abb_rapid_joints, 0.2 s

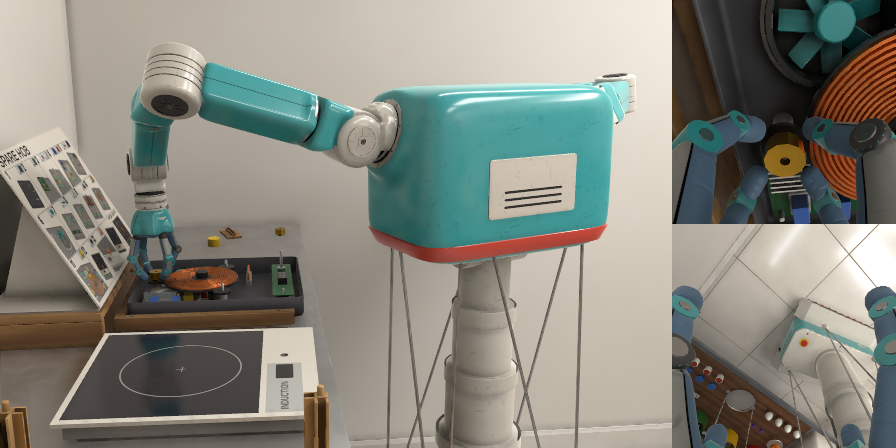R joints 71 76 -69 121 -88 83 81, 391 -302 927, -1 1 -100, -93 37 1, 126, tips 0 -73 123, 72 0 123, 0 72 123, -72 0 123. L joints 5 111 -36 107 -75 56 -65, 287 578 862, -3 -1 -100, 32 -95 0, 38, tips 0 26 123, 25 0 123, 0 -25 123, -26 0 123. Torso joints 421. Base. Camera -1120 860 1296, 88 -42 -24, -43 -90 0
T_ROB_R: MoveAbsJ [71.1,76.4,-68.6,121.0,-88.1,83.3,81.4], vmax, fine, tool0;
T_ROB_R: g_MoveTo 126.1;
T_ROB_R: Set_thumb [0.0,-72.6,123.2];
T_ROB_R: Set_index [72.4,0.0,123.3];
T_ROB_R: Set_middle [0.0,72.4,123.3];
T_ROB_R: Set_ring [-72.4,0.0,123.3];
T_ROB_L: MoveAbsJ [5.4,111.4,-36.0,107.1,-74.8,56.1,-65.4], vmax, fine, tool0;
T_ROB_L: g_MoveTo 37.8;
T_ROB_L: Set_thumb [0.0,25.8,123.4];
T_ROB_L: Set_index [25.5,0.0,123.4];
T_ROB_L: Set_middle [0.0,-25.4,123.2];
T_ROB_L: Set_ring [-25.8,0.0,123.1];
Set_torso [421.3];
Set_base [0.0,0.0,0.0];

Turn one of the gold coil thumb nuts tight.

T_ROB_R: Set_index [72.3,0.0,123.3];
T_ROB_L: MoveAbsJ [5.4,111.3,-36.0,107.0,-74.8,56.1,-63.4], vmax, fine, tool0;
T_ROB_L: g_MoveTo 38.0;
T_ROB_L: Set_thumb [0.0,26.4,123.5];
T_ROB_L: Set_index [25.8,0.0,123.4];
T_ROB_L: Set_middle [0.0,-25.3,123.2];
T_ROB_L: Set_ring [-26.0,0.0,123.1];
Set_base [-0.2,0.0,0.0];
